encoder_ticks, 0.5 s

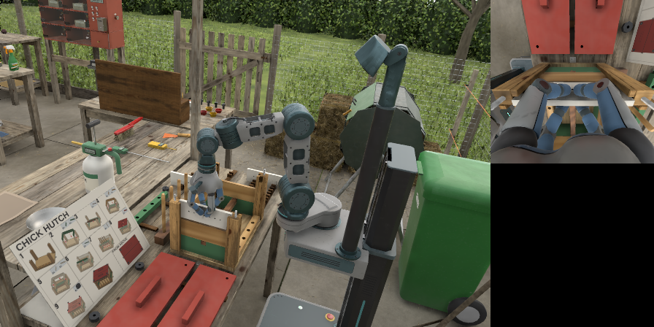R joints -55 30 0 113 0 68 71, 436 270 218, -1 0 -100, 71 -71 0, 15, tips 0 -17 156, 17 0 156, 0 18 156, -18 0 156. Torso joints 584. Base. Camera 4 1245 950, 26 -85 -45, -94 -33 8
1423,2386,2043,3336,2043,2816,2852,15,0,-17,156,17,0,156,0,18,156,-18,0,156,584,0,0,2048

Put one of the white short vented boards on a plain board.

1421,2387,2046,3349,2043,2799,2852,2,0,-16,156,16,0,156,0,18,157,-18,0,156,584,0,0,2048
